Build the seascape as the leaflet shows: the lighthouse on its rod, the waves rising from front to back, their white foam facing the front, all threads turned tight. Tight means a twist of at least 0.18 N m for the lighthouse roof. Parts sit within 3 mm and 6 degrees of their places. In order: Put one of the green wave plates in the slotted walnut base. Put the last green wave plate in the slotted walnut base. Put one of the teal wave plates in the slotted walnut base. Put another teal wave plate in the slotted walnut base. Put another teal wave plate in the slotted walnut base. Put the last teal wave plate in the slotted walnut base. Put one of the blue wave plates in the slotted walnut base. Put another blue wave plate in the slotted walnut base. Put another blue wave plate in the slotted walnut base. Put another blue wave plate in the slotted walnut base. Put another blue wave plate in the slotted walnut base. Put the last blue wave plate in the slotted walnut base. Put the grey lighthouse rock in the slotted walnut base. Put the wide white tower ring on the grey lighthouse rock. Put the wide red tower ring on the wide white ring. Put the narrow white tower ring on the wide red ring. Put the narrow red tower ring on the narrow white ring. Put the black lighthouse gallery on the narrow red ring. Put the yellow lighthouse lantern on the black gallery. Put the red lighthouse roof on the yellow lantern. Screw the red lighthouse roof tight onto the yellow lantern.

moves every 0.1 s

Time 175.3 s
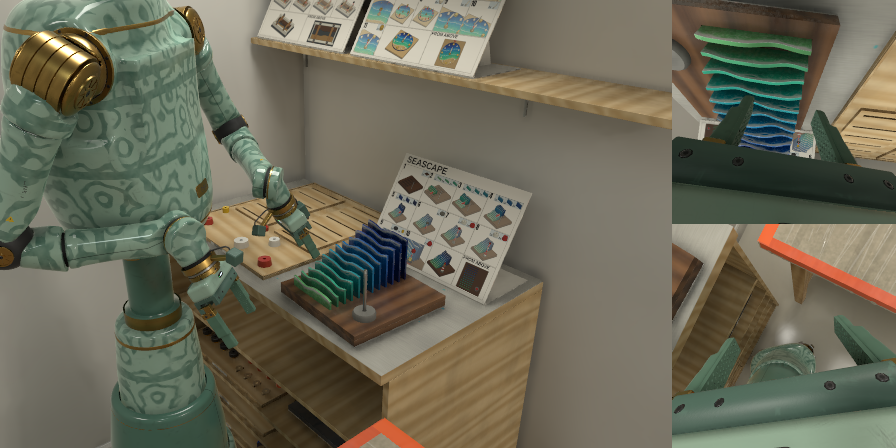C525 R456671502549587493485500401110e360617485 L482675594539589523449500586068e430612645

L469503547500485501500
L469504546500485500500
L469505546501486500500
L469506546501486500500
L468507545500486500500
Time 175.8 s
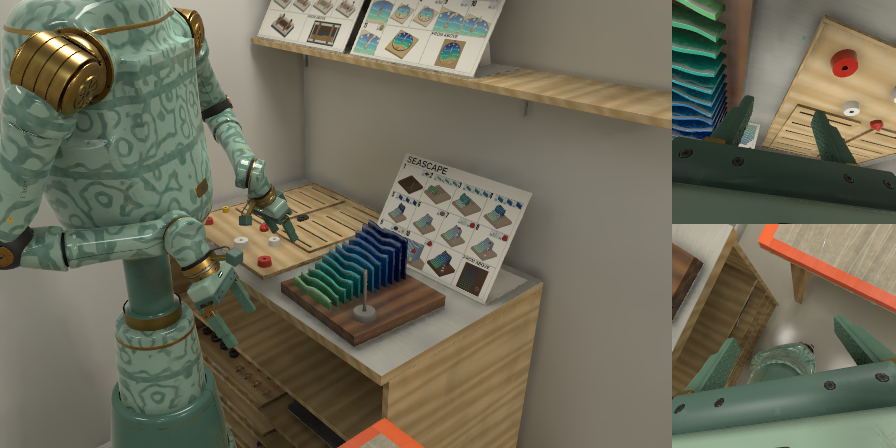C525 R456671502549587493485500401110e360617485 L465677619532589532428500569068e418601661

L468508543500486500500
L467509543500487501500
L466510543501487501500
L466511542501488501500
L466513540500488500500
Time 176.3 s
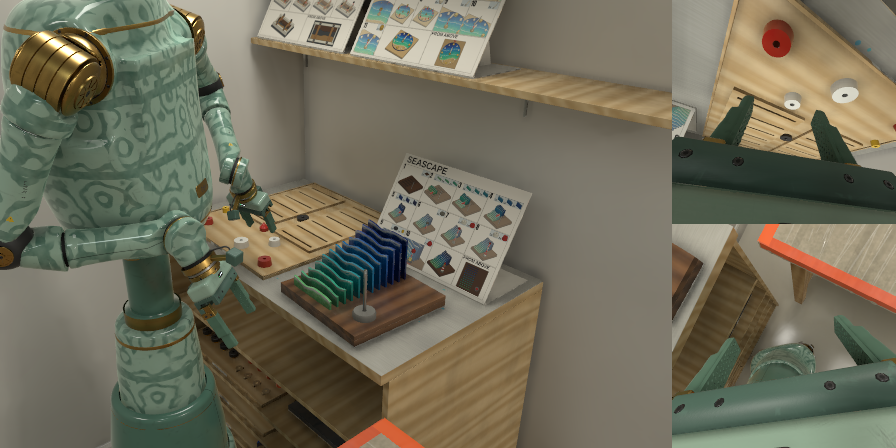C525 R456671502549587492485500401110e360617485 L447682641523589539414500550068e412588672

L466515540500489500500
L469516536500491500500
L474517530500492500500
L481518521500495501500
L488517513
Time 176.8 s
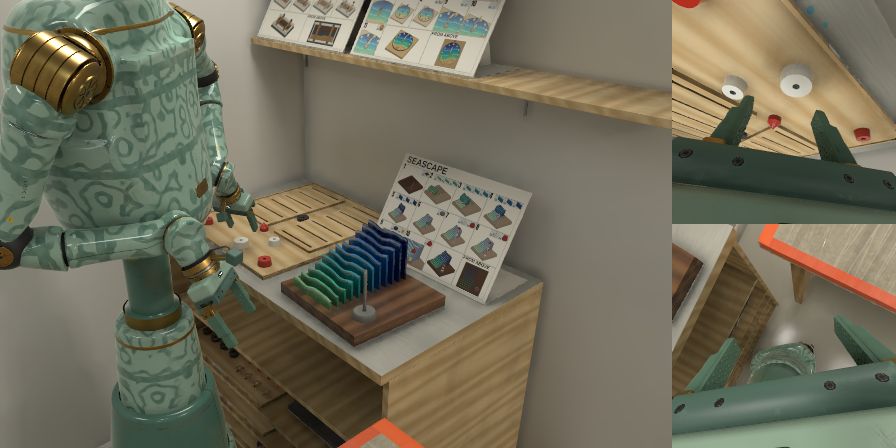C525 R456671502549587492485500401110e360617485 L432691659517589542407500536068e408583675

L494511505501499500500
hold
L500500500500500500500
hold
hold
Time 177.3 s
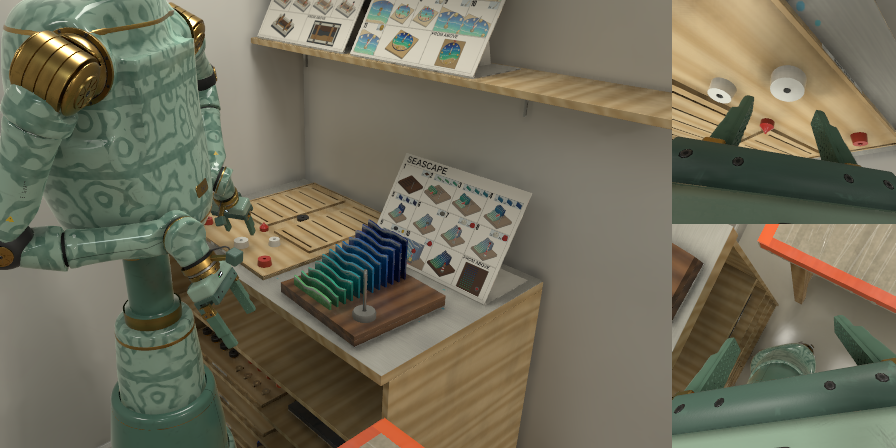C525 R456671502549587492485500401110e360617485 L431694660516589542407500536068e407584674

hold
hold
L500499499
L501499499
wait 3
L499511500500500500491
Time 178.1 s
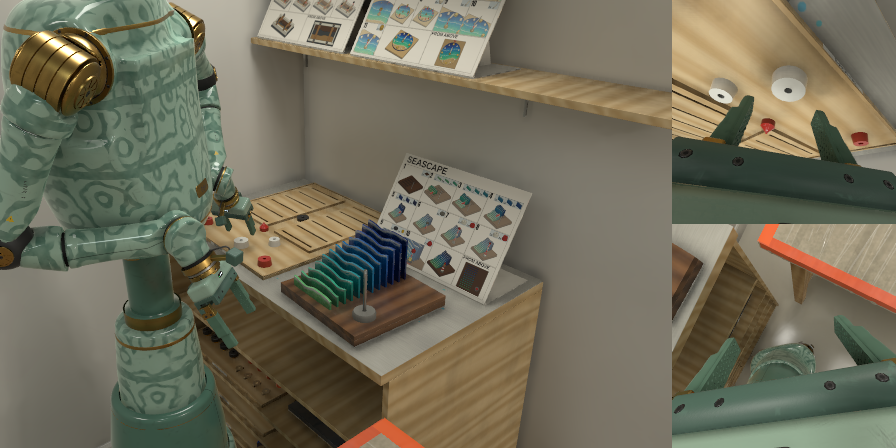C525 R456671502549587492485500401110e360617485 L431693660516589542407500536068e407584674

L499521500
L499521500
L500514500
L500509500
L500507500
